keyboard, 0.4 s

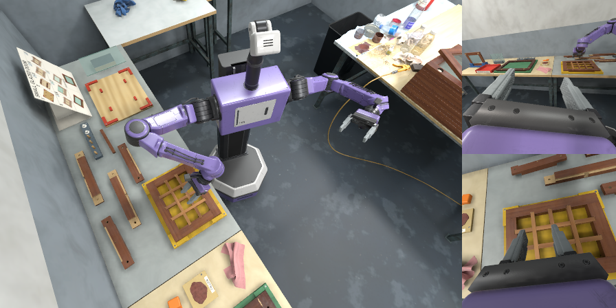R -163 1040 318, -58 71 -39, -55 0 84, 50. L 555 834 541, -69 7 -72, -67 30 67, 94. Base. Camera 1179, 3 89 46, 100 -3 0

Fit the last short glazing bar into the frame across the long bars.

R> d2 r19 w14
